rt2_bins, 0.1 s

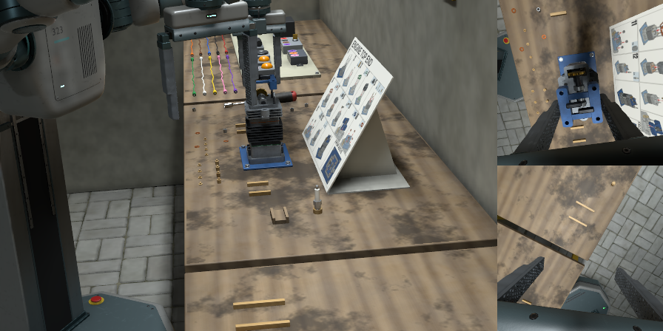R 732 -405 348, 0 1 -100, -64 -77 0, 128. L 522 213 211, 1 0 -100, 86 51 0, 69. Base. Camera 1372 -1528 734, -43 83 -36, 90 44 -6

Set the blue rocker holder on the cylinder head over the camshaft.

0 128 128 128 128 128 128 0 128 128 126 128 128 128 137 128 128 128
